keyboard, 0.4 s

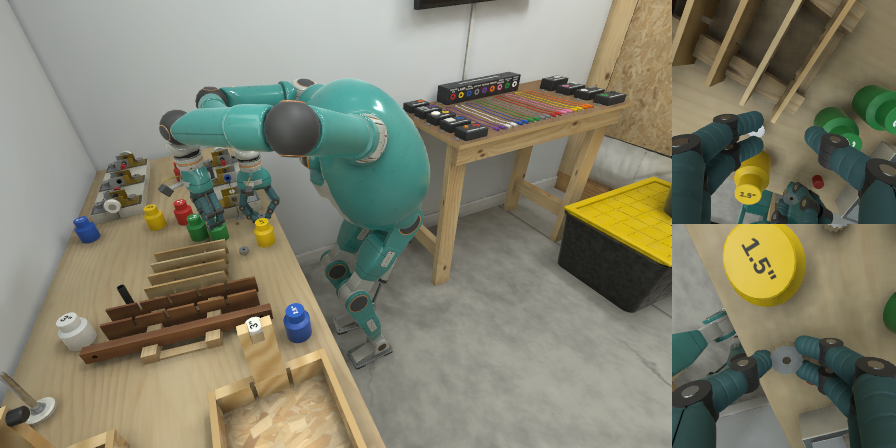R -251 534 831, -1 100 0, -99 -1 -10, 17, tips 0 -17 145, 12 17 146, -12 17 147. L -348 465 715, 0 100 0, -68 0 73, 33, tips 0 26 145, 12 -24 146, -12 -24 146. Base. Camera 1443, -4 57 82, 100 7 0

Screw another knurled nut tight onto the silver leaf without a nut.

R> a5 r33 w12 e29 x15
